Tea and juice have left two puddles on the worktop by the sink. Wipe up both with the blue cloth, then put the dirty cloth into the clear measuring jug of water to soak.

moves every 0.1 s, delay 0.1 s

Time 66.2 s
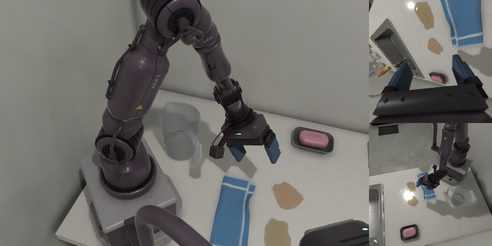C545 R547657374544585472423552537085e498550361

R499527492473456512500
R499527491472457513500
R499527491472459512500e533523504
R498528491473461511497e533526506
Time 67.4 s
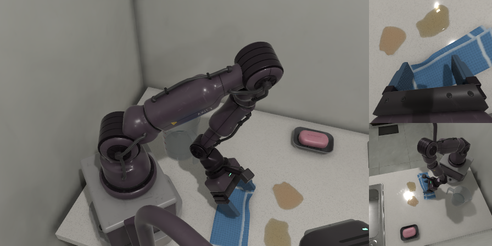C545 R539690364556574463444500417082e535582368

R498504499
hold
hold
hold
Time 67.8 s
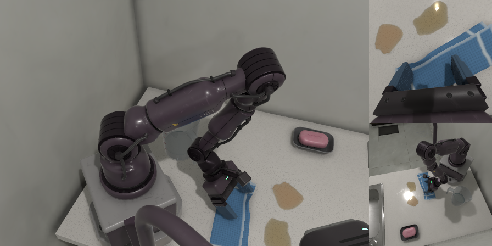C545 R539691363556574463444500417082e536586369

R500501500
R500503500
R500505500
R500505500499500500500
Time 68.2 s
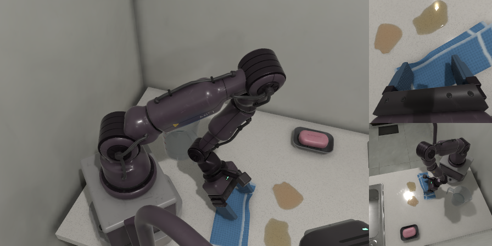C545 R539692363556574463444500417082e537586369

R500505500
R500505500
R500506500
R500505500
